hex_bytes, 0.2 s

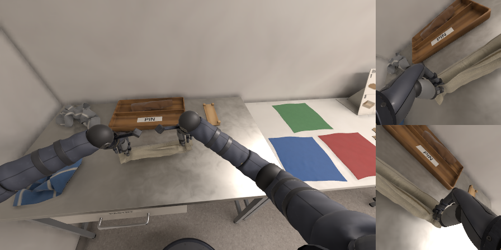R -27 544 417, 3 99 -12, -22 12 97, 0, tips 14 36 124, 21 48 125, 6 48 126, -13 47 122, -28 49 109. L -266 544 360, 3 99 -12, 23 -12 -97, 0, tips 15 -40 125, 23 -52 126, 6 -51 126, -13 -47 122, -28 -49 109. Base. Head -6 46. Camera 1481, 0 72 70, 100 0 0

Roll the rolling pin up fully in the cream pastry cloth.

7F887D7DB8637F8801FFF8008008008008008008008008008008008008008008007FD7807D67B1809801FFF800800800800800800800800800800800800800800800800800800800800
